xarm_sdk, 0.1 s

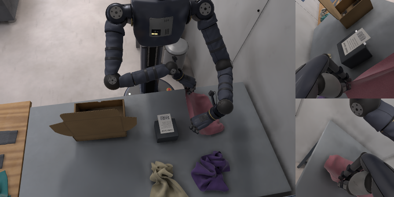R 349 148 116, 12 7 -99, 20 97 9, 0, tips 15 39 125, 21 52 126, 3 52 125, -13 47 122, -28 49 110. L 589 132 116, 5 1 -100, -11 99 0, 0, tips 14 -39 125, 21 -50 126, 3 -52 126, -13 -47 121, -28 -49 109. Base. Camera 987 -211 1196, -49 9 -87, 14 99 3
right.set_servo_cartesian([349.1, 148.2, 115.9, 174.5, 5.8, 167.7])
right.set_gripper_position(0)
right.move_thumb(14.9, 39.3, 125.3)
right.move_index(20.9, 52.1, 126.2)
right.move_middle(3.5, 51.9, 125.2)
right.move_ring(-12.6, 47.2, 121.9)
right.move_little(-27.8, 48.8, 109.5)
left.set_servo_cartesian([588.6, 132.3, 116.4, 179.9, 2.9, -173.8])
left.set_gripper_position(0)
left.move_thumb(13.8, -38.6, 125.2)
left.move_index(21.4, -50.3, 125.7)
left.move_middle(3.4, -51.7, 125.9)
left.move_ring(-12.7, -46.7, 121.4)
left.move_little(-27.9, -48.8, 109.0)
base.move(0.0, 0.0, 0.0)

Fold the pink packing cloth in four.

right.set_servo_cartesian([349.6, 149.7, 148.8, 173.0, 7.4, 168.8])
right.move_thumb(19.8, 76.7, 105.9)
right.move_index(18.6, 29.8, 115.4)
right.move_middle(4.7, 42.0, 119.9)
right.move_ring(-12.6, 47.1, 121.9)
left.set_servo_cartesian([589.5, 136.8, 149.7, 179.8, 3.5, -172.8])
left.move_thumb(19.9, -74.9, 106.5)
left.move_index(18.9, -30.0, 115.9)
left.move_middle(4.7, -41.0, 120.1)
left.move_little(-27.8, -48.8, 109.0)
